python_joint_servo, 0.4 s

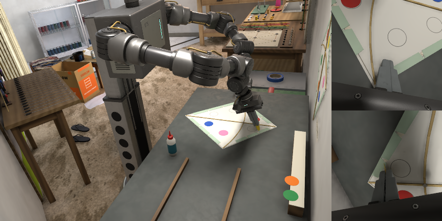R joints 79 9 -104 82 -67 -30 75, 591 -77 39, 37 -2 -93, -93 6 -37, 0. L joints 69 39 -99 94 -42 6 47, 487 142 16, -4 -58 -81, -100 6 0, 0. Torso joints 755. Base. Camera 651 -1077 713, -38 78 -50, 92 36 -14
right.servo_j([1.374, 0.160, -1.808, 1.431, -1.176, -0.520, 1.302])
right.gripper.move(0.000)
left.servo_j([1.203, 0.679, -1.735, 1.649, -0.730, 0.105, 0.824])
left.gripper.move(0.000)
torso.move(0.755)
base.move(0.000, 0.000, 0.000)

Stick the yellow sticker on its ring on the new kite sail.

right.servo_j([1.359, 0.125, -1.770, 1.286, -1.241, -0.295, 1.215])
left.servo_j([1.201, 0.675, -1.738, 1.644, -0.731, 0.100, 0.819])
